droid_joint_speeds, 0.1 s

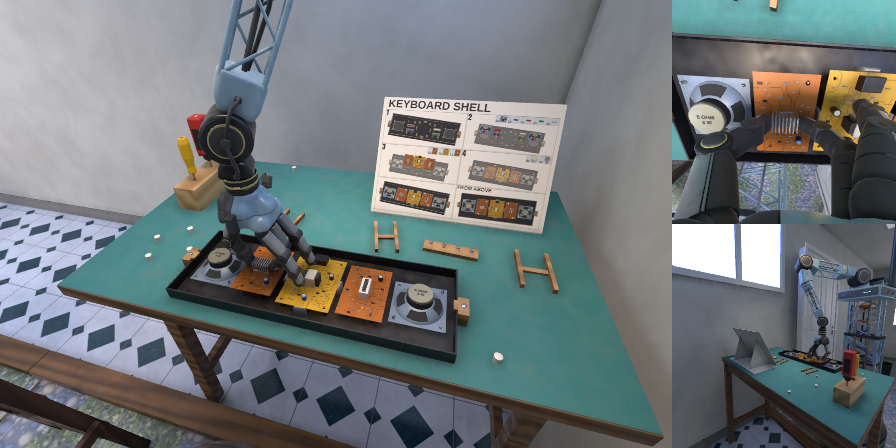R joints 21 78 16 123 38 -26 25, 449 -14 55, 1 0 -100, 22 -98 1, 30, tips 0 -27 176, 30 98 175, 0 27 178, -30 95 176. Torso joints 909. Base. Camera 87 -413 523, 69 41 -60, 48 -88 -4

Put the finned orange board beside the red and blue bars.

[0.00, 0.06, -0.01, -0.05, -0.02, 0.00, 0.00, 0.90, 0.000, -0.016, 0.005, 0.000, 0.000, 0.000, 0.000, 0.021, 0.006, 0.000, 0.000, 0.000, 0.000, 0.000, 0.000, 0.00]
